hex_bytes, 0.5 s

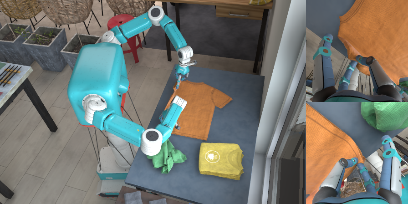R -88 1308 1013, -42 90 15, -85 -44 28, 0, tips 0 -5 123, 75 0 122, 0 8 124, -75 0 122. L 28 1253 1306, -16 99 5, 93 17 -33, 0, tips 0 5 123, 75 0 122, 0 -7 123, -76 0 122. Base. Camera 1369, -9 74 67, 99 12 0

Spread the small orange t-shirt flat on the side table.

8017478256037FE806FFF8008008008008008008008008008008008007F4AE89608A77F0801FFF800800800800800800800800800800800800800800800
